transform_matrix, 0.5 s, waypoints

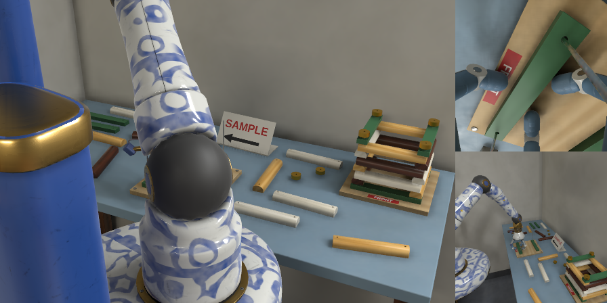R 386 349 813, 2 -4 -100, 98 21 1, 47, tips 0 -34 133, 26 16 132, -26 16 132. Base. Camera -377 -403 1463, 70 55 -46, 61 -79 0
matrix: -0.211 0.977 0.021 0.386 0.977 0.212 -0.040 0.349 -0.044 0.012 -0.999 0.813; gripper: 0.047; thumb: 0.000 -0.034 0.133; index: 0.026 0.016 0.132; middle: -0.026 0.016 0.132
base: 0.000 0.000 0.000

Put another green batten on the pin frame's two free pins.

matrix: -0.211 0.977 0.022 0.385 0.976 0.212 -0.040 0.348 -0.044 0.013 -0.999 0.834; gripper: 0.043; thumb: 0.000 -0.030 0.132; index: 0.024 0.014 0.131; middle: -0.023 0.014 0.131
